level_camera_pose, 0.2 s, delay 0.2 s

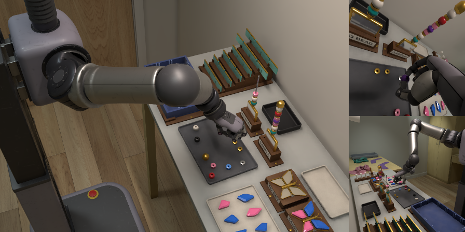R 164 1010 818, 0 100 0, 95 0 -30, 6, tips 14 25 90, 15 51 91, 6 37 54, -8 34 49. Base. Camera 1088, 0 75 67, 100 0 0
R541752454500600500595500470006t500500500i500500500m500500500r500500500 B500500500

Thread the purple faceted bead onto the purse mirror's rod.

R548729464500600500595500470000t501505498i501494497m500501499r500502498
